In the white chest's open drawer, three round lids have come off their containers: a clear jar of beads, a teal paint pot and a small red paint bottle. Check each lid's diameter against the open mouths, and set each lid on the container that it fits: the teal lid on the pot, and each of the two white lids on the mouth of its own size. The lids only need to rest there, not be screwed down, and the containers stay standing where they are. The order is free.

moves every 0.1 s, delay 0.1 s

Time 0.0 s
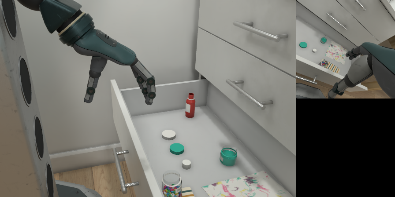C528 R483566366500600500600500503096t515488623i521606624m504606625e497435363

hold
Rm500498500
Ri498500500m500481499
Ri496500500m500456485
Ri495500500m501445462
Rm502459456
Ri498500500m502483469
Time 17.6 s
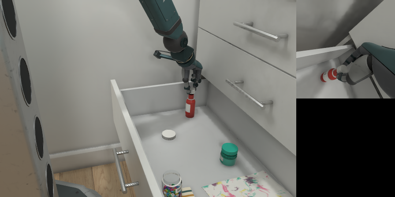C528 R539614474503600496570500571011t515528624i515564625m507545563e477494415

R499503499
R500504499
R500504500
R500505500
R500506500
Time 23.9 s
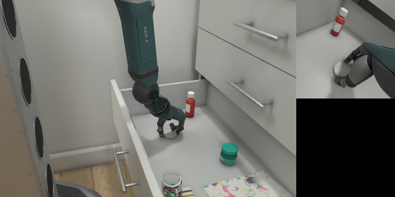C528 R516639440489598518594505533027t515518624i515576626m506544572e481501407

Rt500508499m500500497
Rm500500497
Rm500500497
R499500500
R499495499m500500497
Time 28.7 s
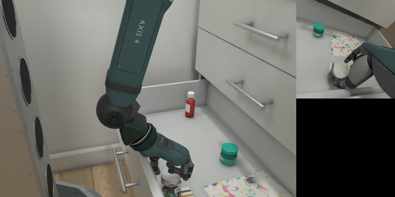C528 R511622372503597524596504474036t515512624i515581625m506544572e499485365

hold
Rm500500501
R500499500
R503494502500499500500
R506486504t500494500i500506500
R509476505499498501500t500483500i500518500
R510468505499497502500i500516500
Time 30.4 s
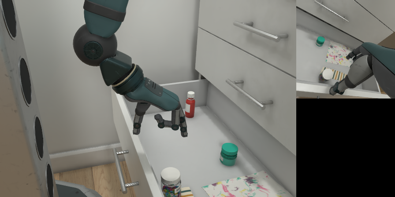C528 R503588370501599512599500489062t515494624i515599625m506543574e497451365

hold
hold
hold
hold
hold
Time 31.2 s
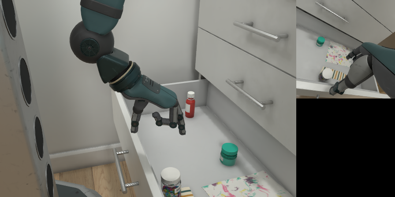C528 R503588370501599512599500489062t515494624i515599625m506543574e497451365

done
